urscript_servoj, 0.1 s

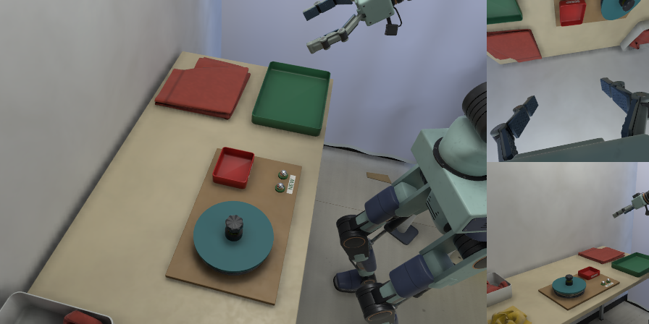R joints 2 -25 -38 136 42 21 111, 413 -224 435, 82 -12 -56, 14 99 0, 131. Torso joints 373. Base. Camera 664 577 900, -10 -65 -75, -99 10 5
servoj([0.0383, -0.4410, -0.6561, 2.3703, 0.7297, 0.3697, 1.9312])
rq_move(13)
set_torso([0.373])
set_base([0.000, 0.000, 0.0000])

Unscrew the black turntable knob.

servoj([0.0513, -0.4073, -0.6117, 2.3729, 0.7239, 0.3593, 1.9627])
rq_move(78)
